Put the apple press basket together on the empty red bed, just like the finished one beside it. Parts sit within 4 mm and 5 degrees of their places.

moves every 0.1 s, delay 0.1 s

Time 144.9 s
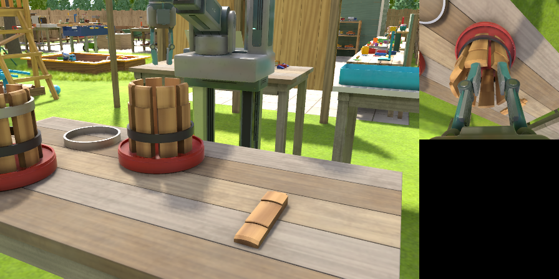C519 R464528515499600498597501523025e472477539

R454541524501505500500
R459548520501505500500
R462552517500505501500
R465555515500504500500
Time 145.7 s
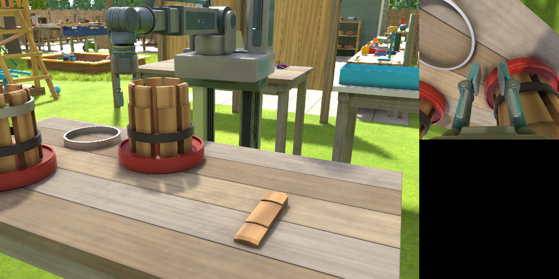C519 R438563527500600500599500512025e450506549

R477546509500504500500
R484537506500503500500
R491522503
hold
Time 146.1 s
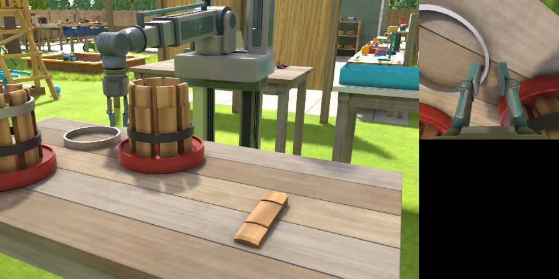C519 R431577529500600500600500508025e444518551

R499502501
hold
hold
R500511500
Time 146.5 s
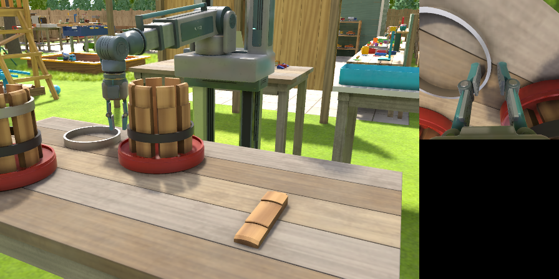C519 R431578530500600500600500508025e444518551

R500520499500501500500
R500525499
R500521499
R500513500
